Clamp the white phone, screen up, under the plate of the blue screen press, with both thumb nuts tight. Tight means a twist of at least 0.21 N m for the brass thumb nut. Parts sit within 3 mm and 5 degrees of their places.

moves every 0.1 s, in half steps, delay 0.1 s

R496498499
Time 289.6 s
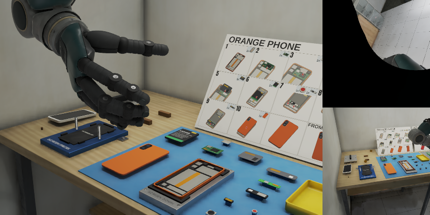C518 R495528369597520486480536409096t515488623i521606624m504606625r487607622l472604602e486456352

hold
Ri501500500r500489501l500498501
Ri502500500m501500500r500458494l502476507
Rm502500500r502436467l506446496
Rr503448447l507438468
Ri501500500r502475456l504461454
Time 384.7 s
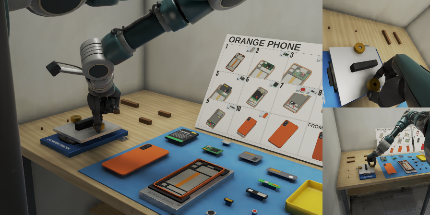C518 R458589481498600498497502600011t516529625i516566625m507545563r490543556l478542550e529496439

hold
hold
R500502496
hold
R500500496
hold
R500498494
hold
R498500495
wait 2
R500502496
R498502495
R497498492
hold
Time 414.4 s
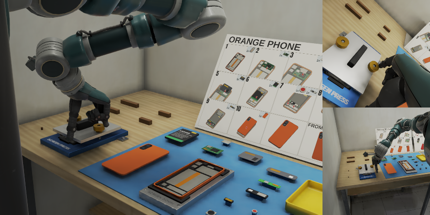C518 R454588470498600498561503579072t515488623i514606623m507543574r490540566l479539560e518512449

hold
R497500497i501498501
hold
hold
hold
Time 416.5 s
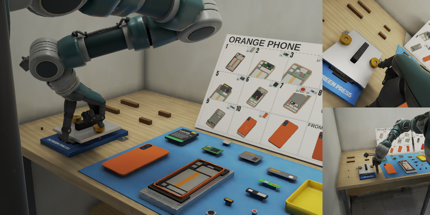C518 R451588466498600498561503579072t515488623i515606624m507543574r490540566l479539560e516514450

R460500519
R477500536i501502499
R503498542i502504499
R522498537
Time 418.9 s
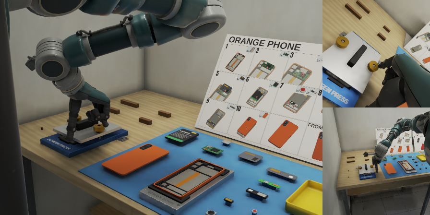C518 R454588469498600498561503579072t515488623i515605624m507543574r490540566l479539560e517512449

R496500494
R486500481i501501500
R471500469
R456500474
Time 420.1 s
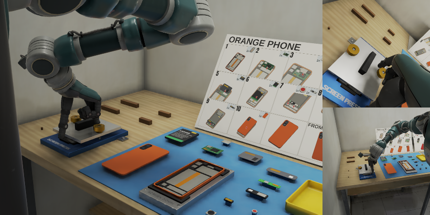C518 R449588475498600498561503579072t515488623i517606624m507543574r490540566l479539560e513516452

R523500459
R499500454
R478500459e485512511
R459500473i500497501
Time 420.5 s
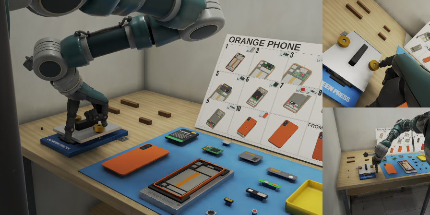C518 R452588467498600498561503579073t515488623i515608623m507543574r490540566l479539560e517513449

R451500493
R460500519i500497501
R476500538i501497501
R504500545i501500500
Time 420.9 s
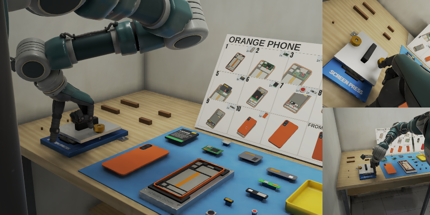C518 R444588468498600498561503579071t515488623i515604624m507543574r490540566l479539560e510518454

R524498537
R538498517i500502500
R542498497
R536500475
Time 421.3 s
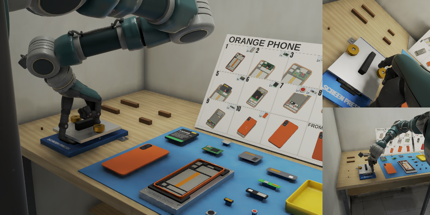C518 R449588474498600498561503579072t515488623i516606623m507543574r490540566l479539560e513515452

R524500460
R499500454
R479500455i499496501
R473500466
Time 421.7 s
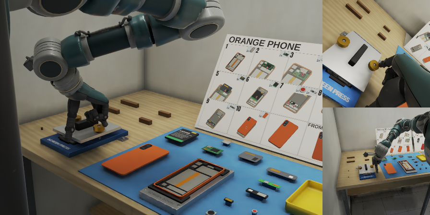C518 R452588467498600498561503579073t515488623i515608623m507543574r490540566l479539560e517512450

R479498477i500496502
R486486486
R492472493i501500500
R496464499
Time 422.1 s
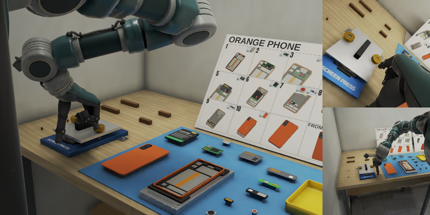C518 R449586463498600498561503579071t515488623i515603624m507543574r490540566l479539560e514516451

R500466500
R500478500i500504499
hold
hold
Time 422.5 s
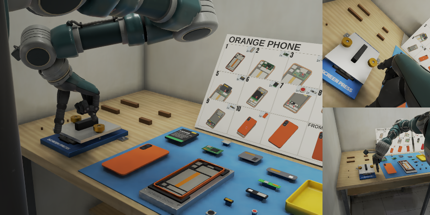C518 R449581464498600498561503579071t515488623i516603625m507543574r490540566l479539560e514514451

R499498497
hold
R500492496e502484501
R500480496e502472501
R499466497e503460499
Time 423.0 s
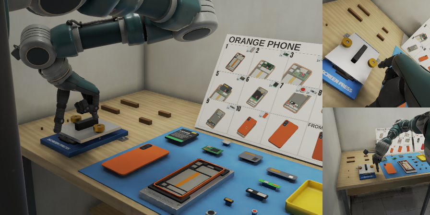C518 R449580464498600498561503579072t515488623i515606624m507543574r490540566l479539560e514513452

R499454497e503452497
R499444497e505446498
R499440497e506444496
R499446497e505448498
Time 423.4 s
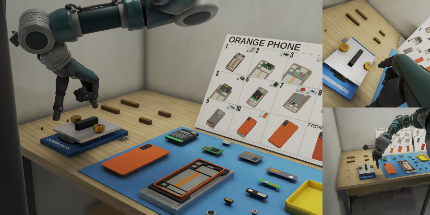C518 R449571464498600498561503579072t515488623i515606624m507543574r490540566l479539560e514504452

R501450498e505448498
R499456497e505452498
R499454497e505452498
R500454496e503452497
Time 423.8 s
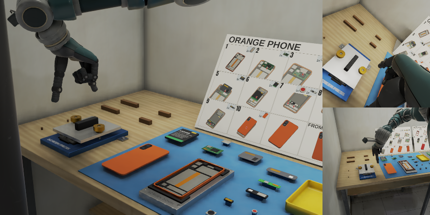C518 R449561464498600498561503579072t515488623i515606624m507543574r490540566l479539560e514495452

R500454496e505450498
R499452497e505450498
R499454497e503452497
R499454497e503450497
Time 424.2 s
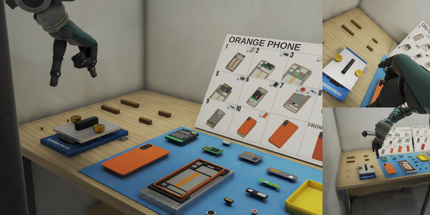C518 R449552464498600498561503579072t515488623i515606624m507543574r490540566l479539560e514485452

R499462497e503452497
R499472497e503460499
hold
hold
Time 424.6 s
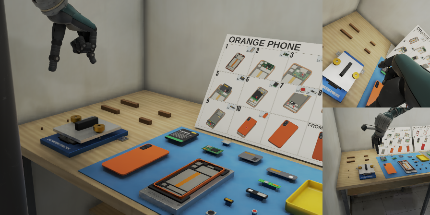C518 R449544464498600498561503579072t515488623i515606624m507543574r490540566l479539560e514477452

R499498497
hold
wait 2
Ri501500500m499500503
Ri503500500m499504520
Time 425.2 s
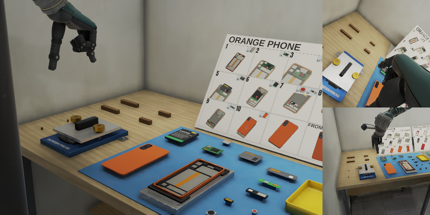C518 R449544464498600498561503579072t515488623i515606624m507543574r490540566l479539560e514476452

Ri506500500m498525542
Ri507501500m500550545
Rm501558530
Rm502535510
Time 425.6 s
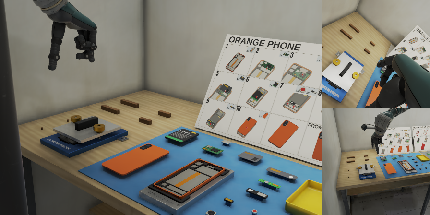C518 R449544464498600498561503579082t515488623i521605624m504564615r490540566l479539560e514476452

Rm501520501
hold
R499500497t500502501i500494502m500497500
R497510507500490500500t500507502i500487502m500489500
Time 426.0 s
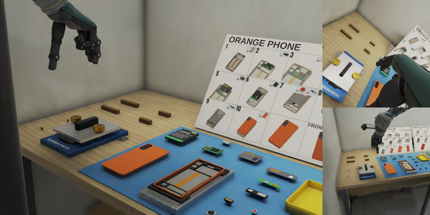C518 R449544464498600498561503579096t515488623i523606624m506605626r490540566l479539560e514476452

R494526521500478500500t500511501i500484501m500489500
R490544537503464499500t500513501m500489500
R486556546502454501500t500510500i500491499m500488500
R483564554502448501500i500489500m500488500
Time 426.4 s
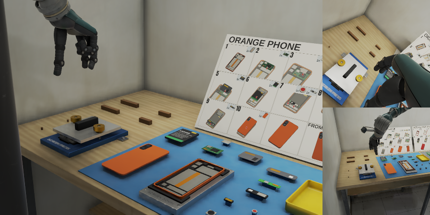C518 R447549468498600498550503587079t515497625i523590626m506593626r490540566l479539560e515476451

R483568558502444501500t500504498i500488500m500488500
R482570562503444499500t500508499i500488500m500488499
R483572560503442499500t500511500i500495500m500493500
R483572560502442501500t500512500i500495500m500495500
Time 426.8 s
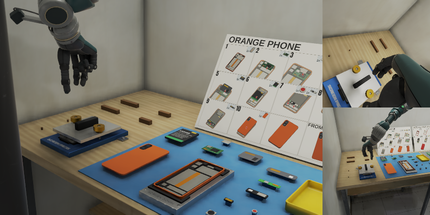C518 R444563480499600498515503599056t515506624i523577625m506578625r490540566l479539560e516477450

R483570560502444501500t500512500i500497500m500497500
R486562552502450501500t500501500i500498500
R485554544502458501500t500505499i500494499m500494499r500500498l500500498
R490542530502468501500t500502500i500499500m500499500r501500500l500499500e483512510
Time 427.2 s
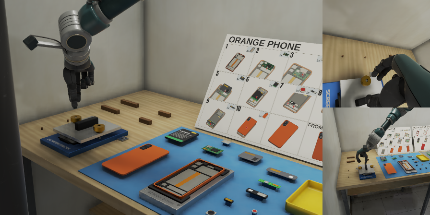C518 R440577492500600498476502597038t515519624i523572625m506572625r490540566l479539560e514480451

R493532519501480503500t500504500i500499500m500499500e483508510
R496516509501490503500t501510499i500497500m500497499r500500499l500500499e491504505
Rt500501500i500501500m500501500r500500501l500500501
hold
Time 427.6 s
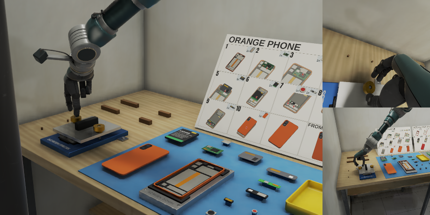C518 R439584497499600498461501592032t515523624i523570625m506570625r491540566l479539559e510482453

Rr500500501
hold
R500504496501500498500
R501510492
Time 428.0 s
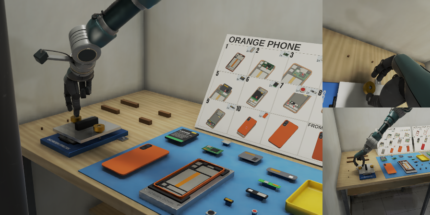C518 R439584497498600498460501592034t515522624i523571625m506571625r490540566l478539560e511483453

R501516492
R500518494
R500516496
R499512497
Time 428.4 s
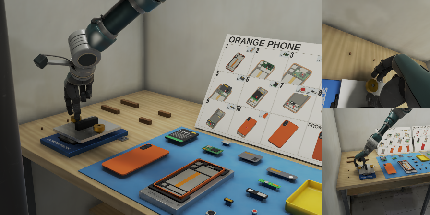C518 R439588496499600498461501592034t515522624i523571625m506571625r490540566l478539560e510484453

R499506497
hold
hold
Rt500502500i500499500m500498500
Rt500508500i500493500m500493500
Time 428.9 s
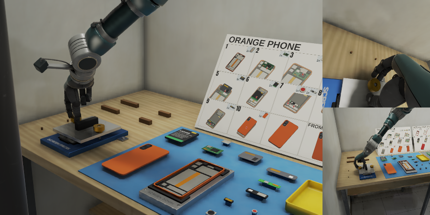C518 R439589496499600498460501592034t515522624i523571625m506571625r490540566l478539560e509486453

Rt500504500i500497500m500497500
Rt501511497i500496499m500495498r500500498l501501498
Rt502521492i499492497m500490495r500500497l501500497
Rt503530487i498486495m499485493l501500497
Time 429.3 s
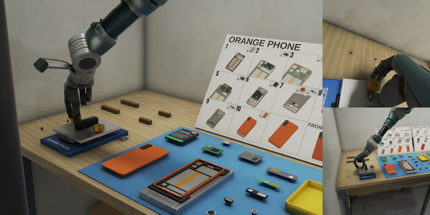C518 R439589497499600498460501592023t516530623i524567625m506569625r490540565l479539559e509486453

Rt502522492i498489497m499487495r500500497l501500497
Rt501518495i499490498r500500497
Rm500487496l501500497
Rt501518494r500500497
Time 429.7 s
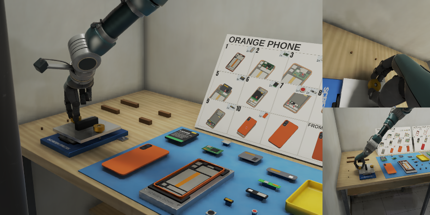C518 R439589496499600498460501592020t516532623i523565625m505568624r490540561l479539556e509486453

Rl500500498
R501500496500502500500
R500498496500520500500r499501498l500501498
R499498497500542500500
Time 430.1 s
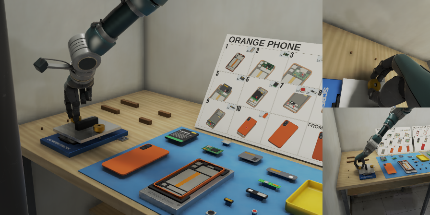C518 R439589496499600498462501592020t516532623i524565625m506568625r491540559l479539553e509486453

R499498497500554500500t501521491i498489496m500485494r500501498
R500498496500556500500m500486494r500501498l500501499
R500498496501556498500t501518493i498491497m500487495
R500498496501558498500t502521492i498489496m499485494r499501499
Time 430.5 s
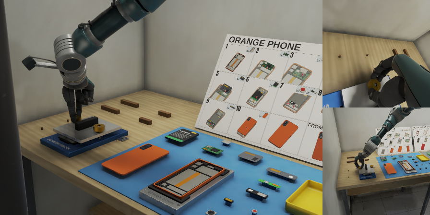C518 R439589497499600498497502600019t515533623i524565625m506569625r490541557l479541552e506490453

R500498496500558500500t502524490i498487496m499483493r499502499l500501499e466524510
R500498496500558500500t503528488i498485495m499482492
R500498496498558499500t503527488
R500498494498558499500
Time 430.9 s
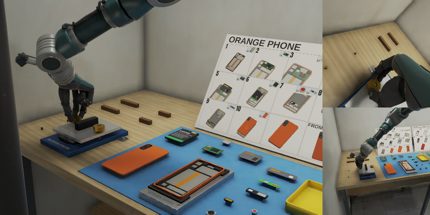C518 R438589497499600499537501593019t516533623i524565625m506568625r490543556l478542551e500495454

R500498494498558499500t502527488
R500498494501556498500
R500498494501556498500
R500498494498558499500e459520505
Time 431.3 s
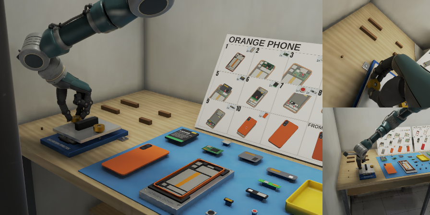C518 R438589497499600499570501572019t517533623i524566625m506568625r490543556l478542551e492501455

R503500493498558499500
R501500492498558499500
R501500492498558499500
R501500492498554499500
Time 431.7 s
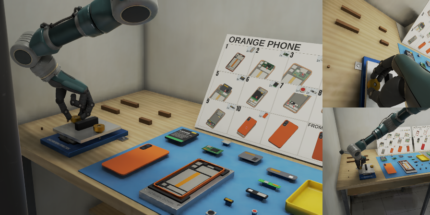C518 R438589498499600499592501538019t518533623i524566625m506568625r490543556l478542551e484505455

R502498490498536499500
R502498490498516499500
R500500489t499527488
hold
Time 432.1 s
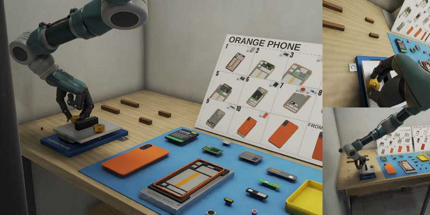C518 R438589498499600499598501518019t518533623i524566625m506567625r490543556l478542551e480508455

R500498496500500500500
hold
hold
Rt498527488m500483493
R499498497500500500500
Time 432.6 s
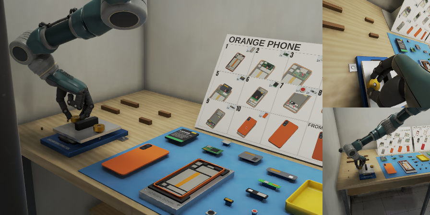C518 R438589498499600499598501518019t518533623i524565625m506567625r490543556l478542551e479508455

hold
hold
hold
hold
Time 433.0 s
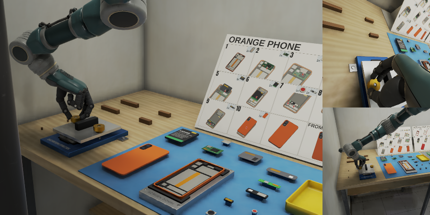C518 R438589498499600499598501517019t517533623i524565625m507568625r490543556l478542551e479508455

R499498497500500500500
hold
hold
hold
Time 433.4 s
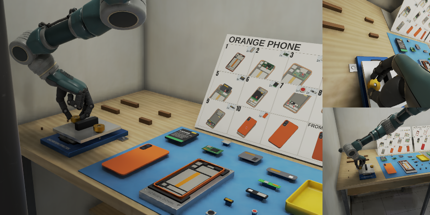C518 R438589499499600499599501517019t516533623i524565625m507568625r490543556l478542551e479508455

Rt499517494i498491497m499489496
Rt500503499i500498499m500498499
Rt500499500i500501500m500501500
Rt500499500i500502500m501501500
Rt500499500i500502500m500502500
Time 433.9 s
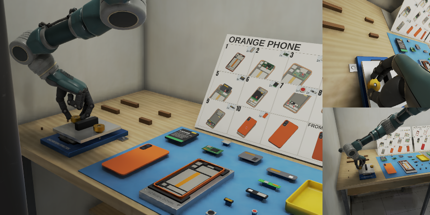C518 R438589499499600499599501517022t516531623i524566625m506569625r490543556l478542551e479508455

Rt500498500i500502500m500502500
Rt500496500i500503500m500503500
Rt500497500
R501492496t499495500i500501500m500501500r500499502l500499501
R502474494500498500500t499496501m500498500r500498506l501498505
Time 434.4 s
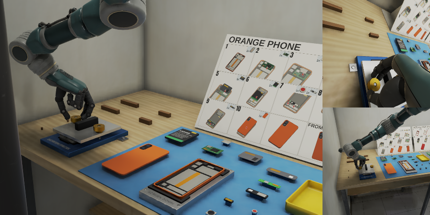C518 R438589499499600499598501517029t516527623i524570625m507573625r490543556l478542551e479508455

R504462489500488500500t499496501i500500501r500499505l500498504
R514464482500466500500m500499500r500499503l501499506
R525476475500446500500i500501500r501498504
R531488469500432500500l501499504
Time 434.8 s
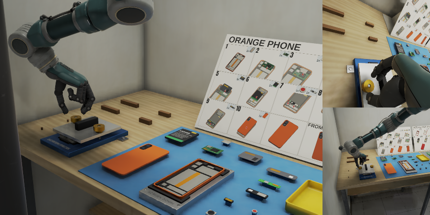C518 R439584497499600499596501527033t516523624i524571626m507571625r490541561l478540555e485505456

R530494467500428500500r500499503l500500502
R530498467500426500500r500500502e574452486
R530498469502428501500l500500501e573446484
R530498469502428501500r500501501e570444480
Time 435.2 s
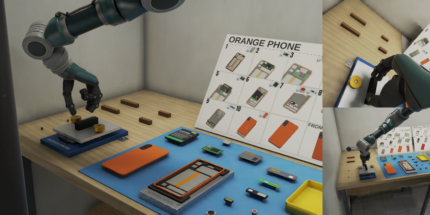C518 R446582491499600498572502570034t515523624i524571625m507572625r490539565l479539559e500497453

R530498467500428500500
R530498467500426500500
R530498469499430502500
R526498472499440502500
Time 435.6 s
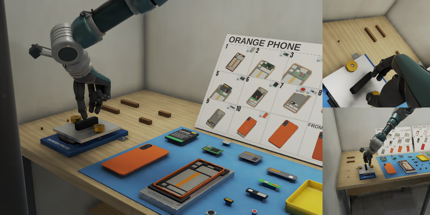C518 R452582485499600498528502596034t515523624i524571625m507572625r490540566l479539560e514486449

R520502476499452502500
R513512484502464501500
R509516488502478501500
R505510493500490500500
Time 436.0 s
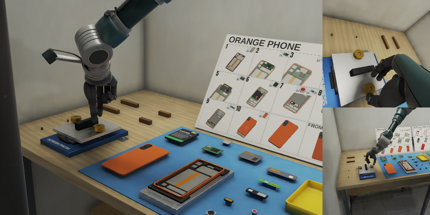C518 R457583480499600498492502600034t515523624i524571625m507572625r490540566l479539560e521478445

hold
hold
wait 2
R500506500
R500512500
